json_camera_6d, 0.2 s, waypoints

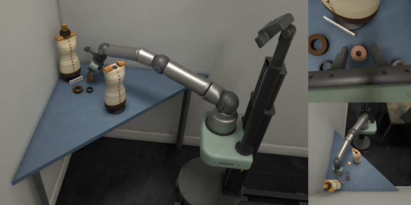R -392 -180 2053, -53 52 67, 26 -66 71, 50. Base. Camera 1364, 6 -72 -69
{"arm": {"position": [-0.392, -0.180, 2.053], "rotation": [-0.809, -0.546, -0.219, 0.255, -0.660, 0.706], "gripper": 0.050}, "base": [0.000, 0.000, 0.000]}

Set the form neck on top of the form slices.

{"arm": {"position": [-0.391, -0.180, 2.052], "rotation": [-0.809, -0.546, -0.218, 0.255, -0.660, 0.706], "gripper": 0.040}, "base": [0.000, 0.000, 0.000]}
